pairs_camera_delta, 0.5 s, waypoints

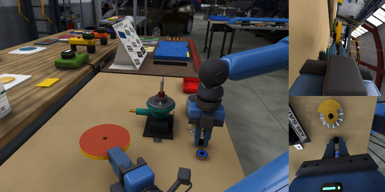R 175 139 620, -1 90 45, 99 8 -13, 16. L -65 135 449, -51 -39 76, 1 -89 -45, 10. Base. Camera 416, 1 -90 -44

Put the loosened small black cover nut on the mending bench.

R: position x=+0 y=+2 z=+1 rotation rx=+0.0 ry=-0.6 rz=-0.1 grip=+15 | L: position x=+0 y=-1 z=+0 rotation rx=+0.1 ry=+0.0 rz=+0.1 grip=-10 | base forward=+0 left=+0 turn_left=+0.0
